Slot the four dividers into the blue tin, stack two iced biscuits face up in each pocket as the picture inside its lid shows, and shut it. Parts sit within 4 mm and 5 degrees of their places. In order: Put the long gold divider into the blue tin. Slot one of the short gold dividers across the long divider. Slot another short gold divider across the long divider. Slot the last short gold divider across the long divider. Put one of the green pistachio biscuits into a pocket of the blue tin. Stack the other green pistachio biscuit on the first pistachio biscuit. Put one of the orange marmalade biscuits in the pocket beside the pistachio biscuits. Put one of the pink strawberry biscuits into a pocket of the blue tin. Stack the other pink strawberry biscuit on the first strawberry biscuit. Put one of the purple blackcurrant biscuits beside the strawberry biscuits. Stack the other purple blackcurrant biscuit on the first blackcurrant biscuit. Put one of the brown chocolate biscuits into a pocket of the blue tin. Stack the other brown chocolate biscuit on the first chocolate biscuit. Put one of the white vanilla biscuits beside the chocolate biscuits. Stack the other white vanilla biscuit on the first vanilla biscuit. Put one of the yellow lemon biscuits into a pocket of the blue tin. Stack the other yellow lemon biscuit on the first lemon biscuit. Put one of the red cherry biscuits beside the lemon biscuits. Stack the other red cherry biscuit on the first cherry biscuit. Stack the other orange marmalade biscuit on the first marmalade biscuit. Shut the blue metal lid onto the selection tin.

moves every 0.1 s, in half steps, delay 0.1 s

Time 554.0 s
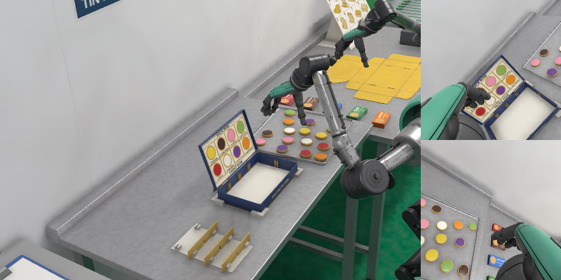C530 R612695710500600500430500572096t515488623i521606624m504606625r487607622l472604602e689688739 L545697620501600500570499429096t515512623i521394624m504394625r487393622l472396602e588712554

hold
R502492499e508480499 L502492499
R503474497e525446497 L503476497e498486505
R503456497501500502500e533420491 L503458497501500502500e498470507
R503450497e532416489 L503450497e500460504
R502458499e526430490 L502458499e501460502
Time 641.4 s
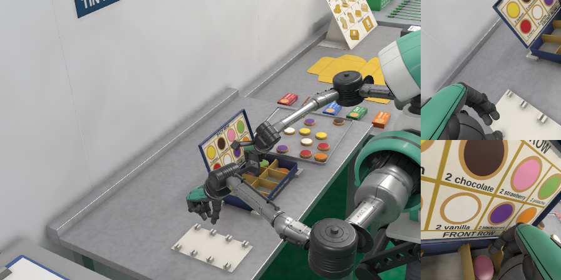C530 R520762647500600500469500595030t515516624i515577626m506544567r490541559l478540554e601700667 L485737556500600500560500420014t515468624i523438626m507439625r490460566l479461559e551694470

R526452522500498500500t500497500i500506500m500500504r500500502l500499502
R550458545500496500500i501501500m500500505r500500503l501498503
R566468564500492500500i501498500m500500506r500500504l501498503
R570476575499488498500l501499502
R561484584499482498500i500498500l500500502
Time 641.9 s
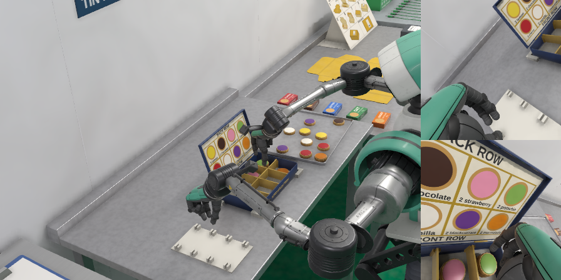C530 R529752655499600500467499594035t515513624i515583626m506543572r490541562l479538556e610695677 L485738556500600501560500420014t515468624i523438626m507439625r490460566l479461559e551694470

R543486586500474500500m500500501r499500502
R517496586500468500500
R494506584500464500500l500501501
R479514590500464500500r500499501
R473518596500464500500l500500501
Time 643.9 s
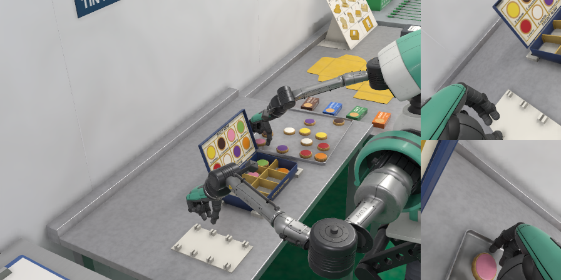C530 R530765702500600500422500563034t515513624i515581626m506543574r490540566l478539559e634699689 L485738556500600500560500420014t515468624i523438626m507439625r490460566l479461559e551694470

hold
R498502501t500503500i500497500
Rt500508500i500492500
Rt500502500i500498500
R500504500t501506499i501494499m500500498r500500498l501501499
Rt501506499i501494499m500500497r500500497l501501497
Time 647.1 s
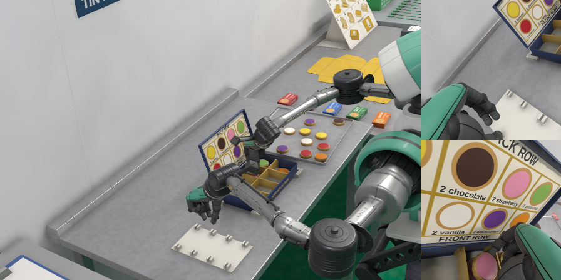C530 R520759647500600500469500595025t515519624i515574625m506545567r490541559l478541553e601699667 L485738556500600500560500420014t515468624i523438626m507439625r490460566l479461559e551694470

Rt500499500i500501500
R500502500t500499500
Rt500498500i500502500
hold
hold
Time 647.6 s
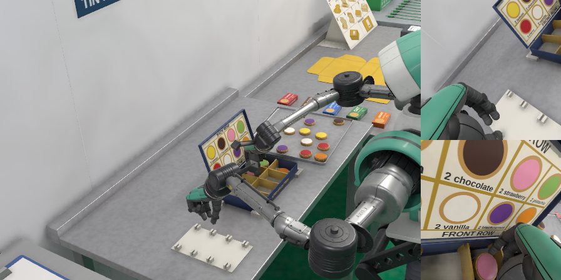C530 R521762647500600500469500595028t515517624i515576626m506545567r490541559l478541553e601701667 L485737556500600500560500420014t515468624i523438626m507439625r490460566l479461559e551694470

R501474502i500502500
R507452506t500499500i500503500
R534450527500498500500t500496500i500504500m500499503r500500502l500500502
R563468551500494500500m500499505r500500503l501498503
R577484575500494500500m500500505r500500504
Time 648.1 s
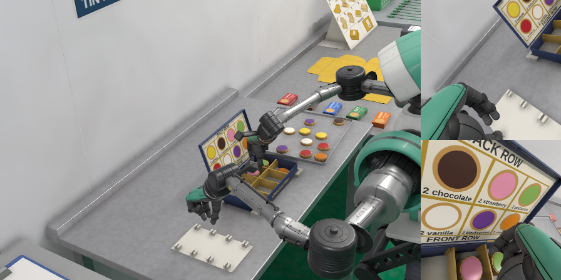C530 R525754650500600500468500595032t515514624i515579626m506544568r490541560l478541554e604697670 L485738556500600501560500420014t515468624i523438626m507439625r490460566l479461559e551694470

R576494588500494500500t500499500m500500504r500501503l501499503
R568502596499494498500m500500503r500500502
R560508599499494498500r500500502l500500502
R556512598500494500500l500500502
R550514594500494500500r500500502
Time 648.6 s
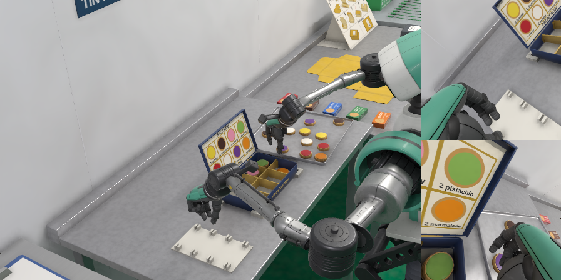C530 R543754674500600500462500593034t515513624i515580626m506544574r490541564l479539558e627695687 L485738556500600500560500420014t515468624i523438626m507439625r490460566l479461559e551694470

R537518573r500499501
R523522547500498500500r500499501
R510516520
R502506506
hold
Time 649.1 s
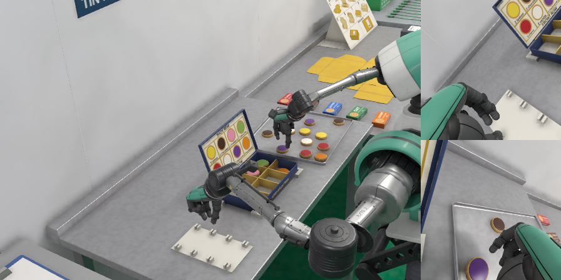C530 R550758688500600500460500592034t515513624i515580626m506544574r490540566l479539559e641696692 L485737556500600500560500420014t515468624i523438626m507439625r490460566l479461559e551694470

hold
R500512500
R500526500
R500532500
R500528500
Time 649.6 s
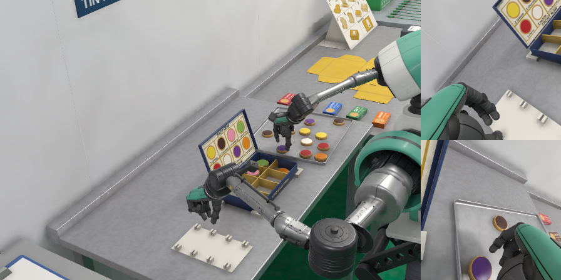C530 R550762688500600500460500592034t515513624i515580626m506544574r490540566l479539559e640697691 L485737556500600500560500420014t515468624i523438626m507439625r490460566l479461559e551694470

R500516500
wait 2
R500500500
Rt500503500i500497500
R500502500t500509500i500492500
Rt500502500i500498500
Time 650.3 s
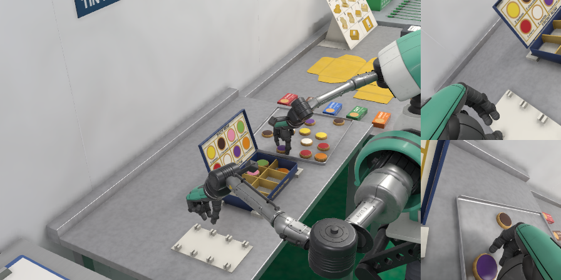C530 R549765688500600500460500592034t515513624i515580626m506544574r490540566l479539559e640698691 L485737556500600500560500420014t515468624i523438626m507439625r490460566l479461559e551694470

Rt500506499i500494499m500500498r500500498l500500499
Rt501506499i501494499m500500497r500500497l500500497
Rm500500497r500500497l501500497
Rt500505500m500500497r500500497
R500498500i500494500m500500497r500500497l501501498
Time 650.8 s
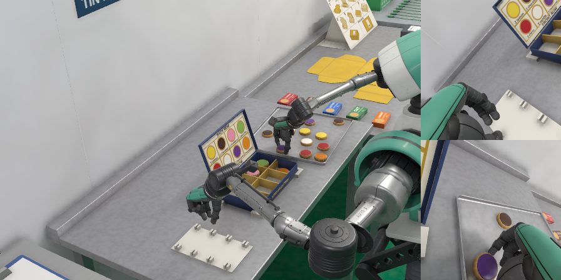C530 R549765688500600500460500592025t515519624i515575625m506544571r490540563l479539557e640698691 L485737556500600500560500420014t515468624i523438626m507439625r490460566l479461559e551694470

R500492500m500500497
R499478498i500494499m500500497r500501498l500501498
R499462492
R493452471
R488450447500502500500
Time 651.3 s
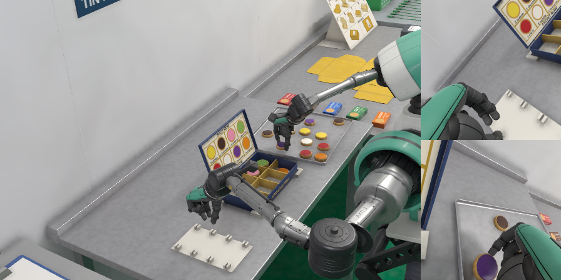C530 R549760687500600500460500592025t515519625i515574625m506544567r490541560l479540554e640697691 L485737556500600500560500420014t515468624i523438626m507439625r490460566l479461559e551694470

R480456422500504500500
R475464409500506500500t500506499r499501499
R475476403499506498500
R475484403
R474494401499504498500
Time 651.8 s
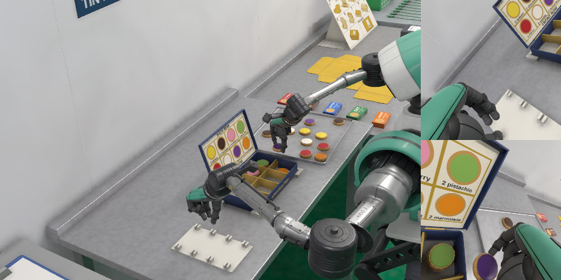C530 R544750665500600500464500593025t515519624i515574625m506544566r490541559l479540554e628694687 L485738556500600500560500420014t515468624i523438626m507439625r490460566l479461559e551694470

R476502402500506500500
R476510406500506500500
R479514414499504498500e439500453
R484512431499504498500e449486458
R488508453e467488470
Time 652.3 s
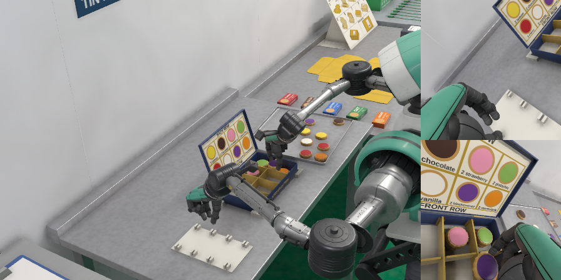C530 R538752641501600500468500595025t515519624i515574625m506544566r490542559l479540554e610696676 L485737556500600500560500420014t515468624i523438626m507439625r490460566l479461559e551694470

R494506474
hold
hold
hold
R500516500
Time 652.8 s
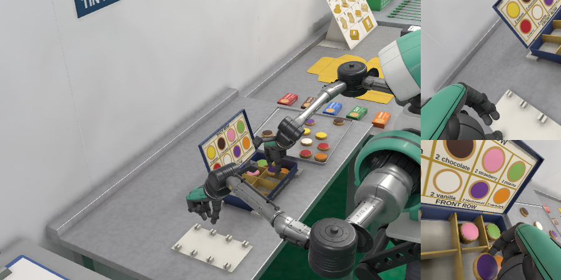C530 R537753636501600500469500595025t515519624i515574625m506544566r490542559l479540554e605694672 L485738556500600500560500420014t515468624i523438626m507439625r490460566l479461559e551694470

R500534500
R500542500501502502500
R501538502t500504500i501496500
R500522500t500501500i500499500
R500510500t500499500i500501500
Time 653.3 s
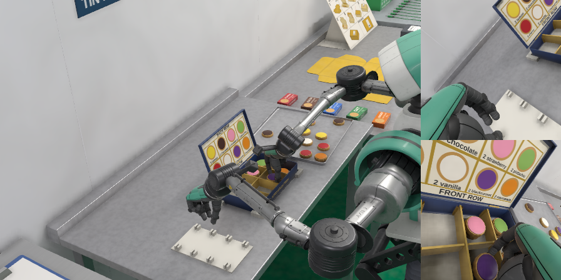C530 R537762637500600500469500595026t515519625i515574625m506544566r490542559l479540554e605698671 L485738556500600500560500420014t515468624i523438626m507439625r490460566l479461559e551694470

Rt500499500i500501500
Rt500498500i500502500
hold
hold
hold
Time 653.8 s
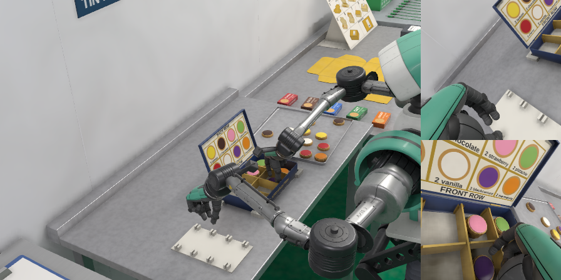C530 R537762636500600500469500595029t515516625i515576625m506544566r490542559l479540554e605698671 L485737556500600500560500420014t515468624i523438626m507439625r490460566l479461559e551694470

Ri500501500
R500490500
R501468502
R508454514t500496500i500504500m500500502r500500502l500500501
R522462545m500500505r500499504l500500502
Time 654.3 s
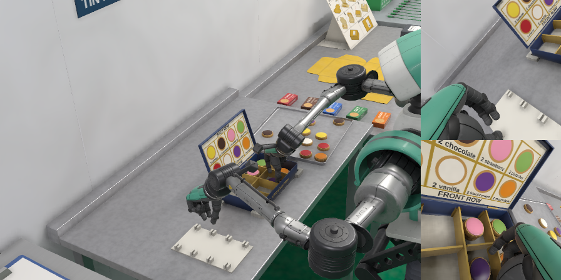C530 R537758637500600500469499595030t515516625i515577625m506544566r490542559l479540554e605697671 L485738556500600500560500420014t515468624i523438626m507439625r490460566l479461559e551694470

R536476576t500497500m500500506r500499505
R544486596m500500505r500499504l500500502
R547490604r500500502
R549494603r500500502l500500502
R548494601m500500501
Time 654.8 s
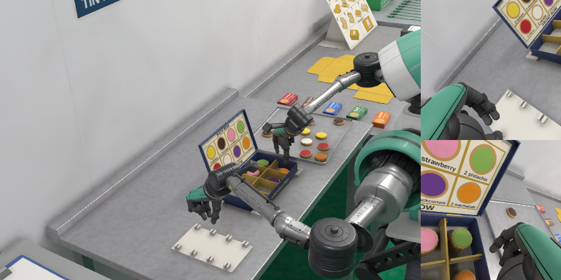C530 R547753659500600500469500595035t514512625i515581625m506543573r490540565l478540557e620692684 L485738556500600500560500420014t515468624i523438626m507439625r490460566l479461559e551694470

R547494602
R547496604
R549500603l501499501
R548500601
R547500602
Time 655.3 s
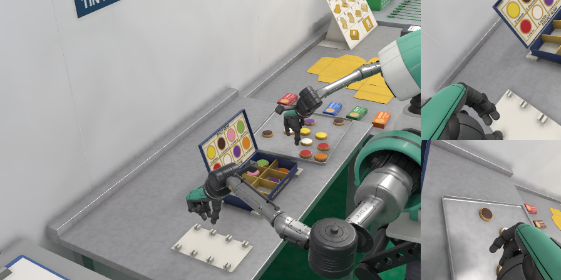C530 R559753685500600500469500595035t514512625i515581625m506543574r490540566l478540559e644691692 L485738556500600500560500420014t515468624i523438626m507439625r490460566l479461559e551694470

R547502602l500500501
R549504603
R549506603
R548506601
R548508601
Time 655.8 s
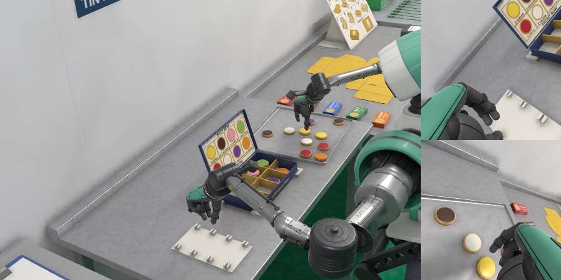C530 R571754712500600500469500595035t514512625i515581625m506543574r490540566l478539560e663692693 L485737556500600500560500420014t515468624i523438626m507439625r490460566l479461559e551694470

R545508598
R540510585
R529516562
R518518534
R508512514
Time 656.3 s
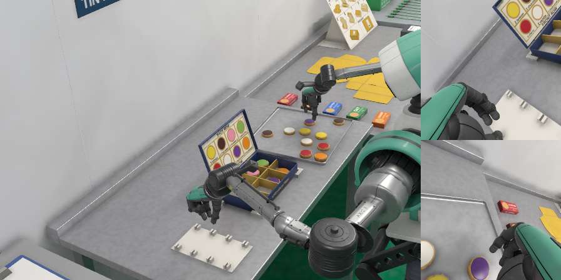C530 R581757733500600500469501595035t514512625i515581625m506543574r490540566l478539560e671693692 L485737556500600500560500420014t515468624i523438626m507439625r490460566l479461559e551694470

hold
hold
hold
hold
R498514501
R498528501
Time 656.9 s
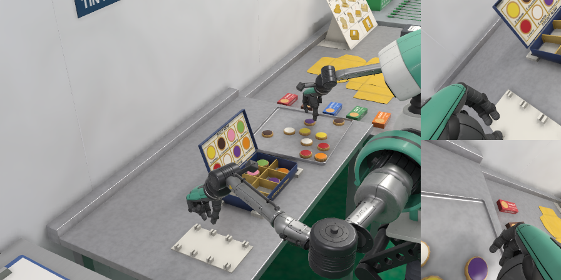C530 R581758734500600500469500595035t514512625i515581625m506543574r490540566l478539560e672693692 L485737556500600500560500420014t515468624i523438626m507439625r490460566l479461559e551694470

R498534501
R498530501e490500502
R497518499
hold
hold
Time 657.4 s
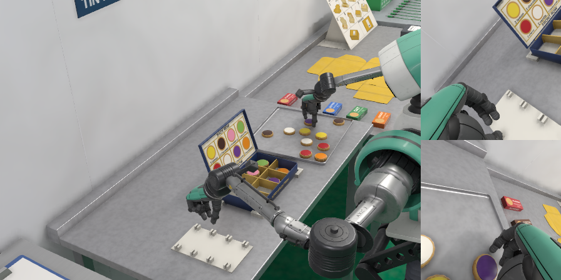C530 R581765735500600500469500595035t514512625i515581625m506543574r490540566l478539560e670694692 L485737556500600500560500420014t515468624i523438626m507439625r490460566l479461559e551694470

hold
R501500502t500503500i500497500
R503502501t500508500i500492500
Rt500501500i500499500
Rt501506499i501495499m500500498r500500498l501500498
Rt501507499i501494499m500500497r500500497
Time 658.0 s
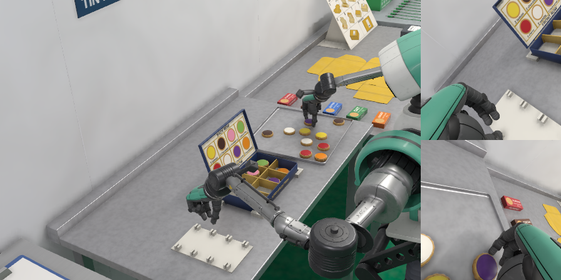C530 R581765735500600500469500595027t515517624i515575625m506544573r490540565l479539559e670694692 L485737556500600500560500420014t515468624i523438626m507439625r490460566l479461559e551694470

Rm500500497r500500497l501500497
R500498500m500500497r500500497
R500492500m500500497r500500497l500500498
R497476497m500500497r500500497l500500498
R494460490m500500497r500501498l500501498
R482458460
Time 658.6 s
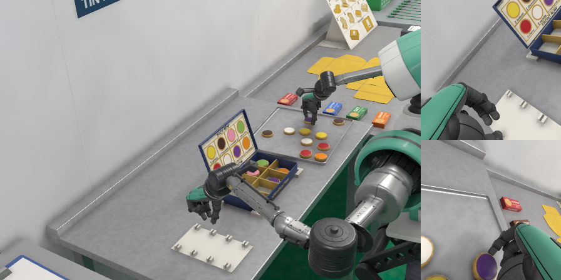C530 R581762734500600500469500595026t515518624i515575625m506544568r490540561l479540555e670694692 L485738556500600500560500420014t515468624i523438626m507439625r490460566l479461559e551694470

R468466429
R458478409r500501499l500500499
R455484402
R454488400e453492506
R454490400
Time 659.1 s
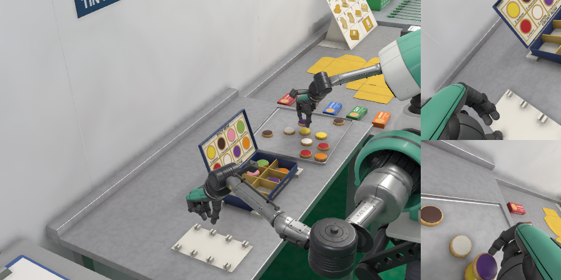C530 R572755714500600500469499595026t515518624i515575625m506544567r490541559l478540554e666692693 L485738556500600500560500420014t515468624i523438626m507439625r490460566l479461559e551694470

R452490401
R453490398
R453492398
R454494400
R454496400
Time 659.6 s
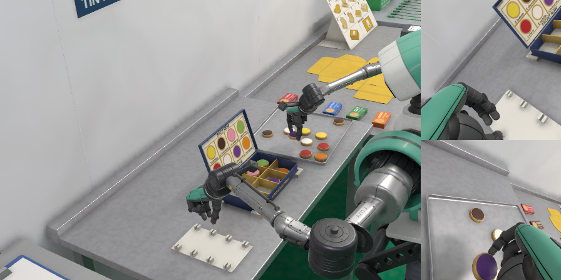C530 R560753688500600501469499595026t515518624i515575625m506544567r490542559l478540553e650692693 L485737556500600500560500420014t515468624i523438626m507439625r490460566l479461559e551694470

R453498398
R453498398
R454498400e411498466
R454500400
R454502400
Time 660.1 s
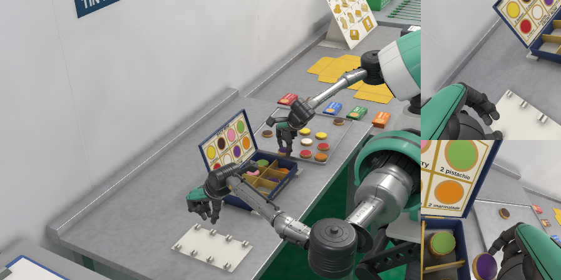C530 R548752661500600501470499595026t515518624i515575625m506544567r490542559l478540553e627692687 L485737556500600500560500420014t515468624i523438626m507439625r490460566l479461559e551694470

R455502402
R458502409
R467502427498500501500
R478502449
R490500474
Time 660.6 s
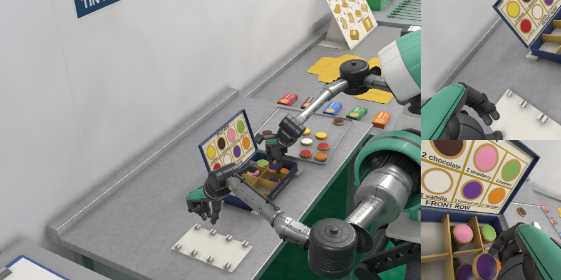C530 R537753639500600500470500595026t515518624i515575625m506544567r490542559l478540553e607694674 L485738556500600500560500420014t515468624i523438626m507439625r490460566l479461559e551694470

hold
hold
hold
hold
R500516500
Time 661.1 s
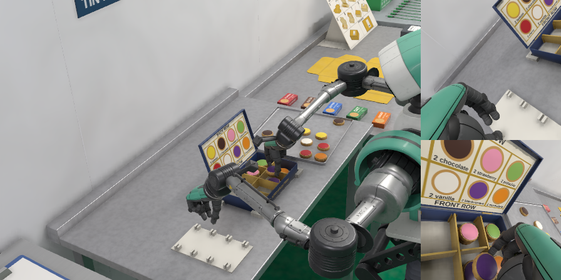C530 R537753637500600500469500595026t515518624i515575625m506544567r490542559l478540553e605694672 L485737556500600500560500420014t515468624i523438626m507439625r490460566l479461559e551694470

R502532499500498500500
R502540499
R502536499t499504500i500496500
R501524497t500501500i500499500
R500510500502500499500t500499500i500501500
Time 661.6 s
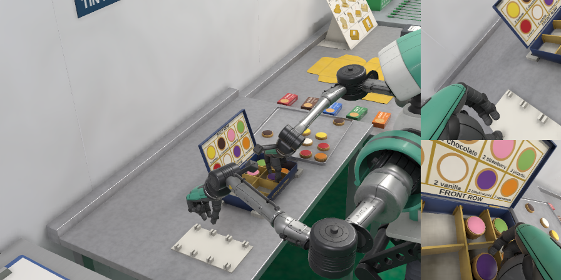C530 R537761636500600500469500595026t515518624i515575625m506544567r490542559l478540553e605697671 L485738556500600500560500420014t515468624i523438626m507439625r490460566l479461559e551694470

Rt500499500i500501500
Rt500499500i500501500
hold
hold
R502476499
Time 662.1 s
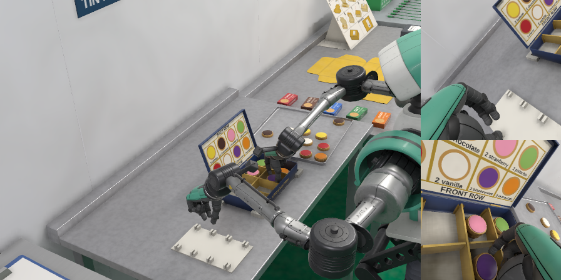C530 R537762636500600501469500595028t515517624i515576625m506544567r490542559l478540553e605698671 L485738556500600500560500420014t515468624i523438626m507439625r490460566l479461559e551694470

R502456506t500498500i500501500
R501456536t500496500i500504500m500500503r500500502l500500502
R502470570m500500505l500499504
R502482598500498500500m500500506
R504490608r500500502l501499503
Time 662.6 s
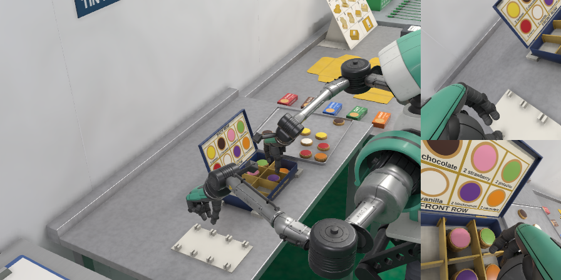C530 R537754646500600501468500595033t515513624i515580625m506543570r490541561l478540556e609694675 L485738556500600501560500420014t515468624i523438626m507439625r490460566l479461559e551694470

R505494610500498500500i500501500l501499502
R504494608m500500501r500500502l501500502
R504496608500498500500m500500501r500500502
R505500610r500500502
R503502611501498502500
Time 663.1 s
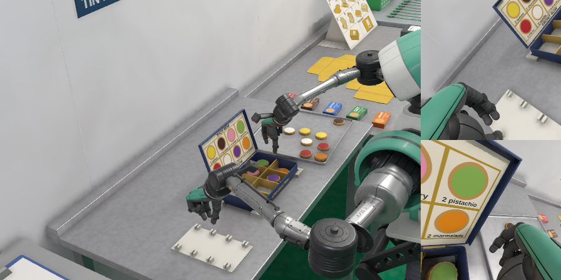C530 R538753675501600500467500594034t515513624i515581625m506543574r490541564l479539559e622691685 L485738556500600500560500420014t515468624i523438626m507439625r490460566l479461559e551694470

R503504611501498502500r500499501
R505506610r500499501
R504508608
R504510604501498502500
R504510597
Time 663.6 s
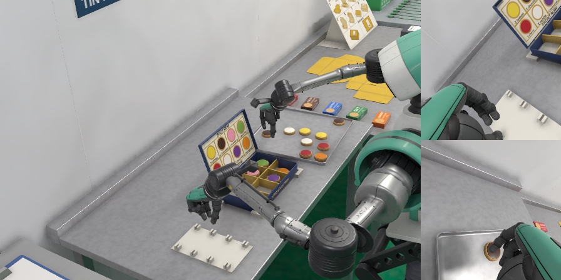C530 R538754703501600500465500594034t515513624i515581625m506543574r490540566l479539559e631692689 L485737556500600500560500420014t515468624i523438626m507439625r490460566l479461559e551694470

R503516572
R502520542
R500516517
R500506504
hold
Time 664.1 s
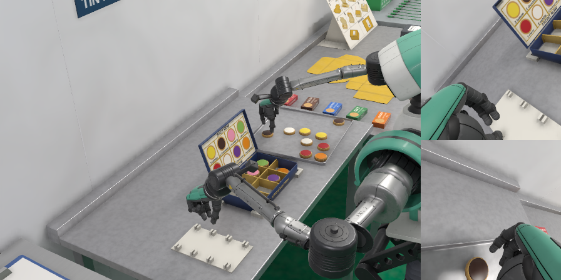C530 R539758717500600500465500594034t515513624i515581625m506543574r490540566l479539559e632694689 L485738556500600500560500420014t515468624i523438626m507439625r490460566l479461559e551694470

hold
hold
R500514500
R500528500
R500534500
R500530500
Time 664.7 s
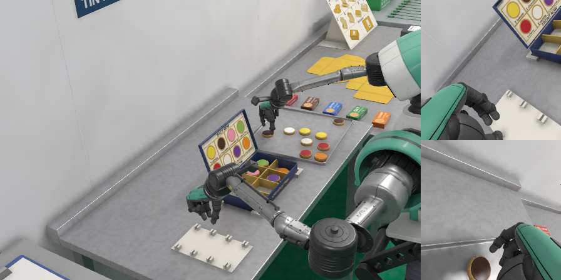C530 R539761717500600500465500594034t515513624i515581625m506543574r490540566l479539559e632695689 L485737556500600500560500420014t515468624i523438626m507439625r490460566l479461559e551694470

R500518500
hold
hold
R501500502t501503500i500497500
R501502502t500508500i500492500
Rt500502500i500498500
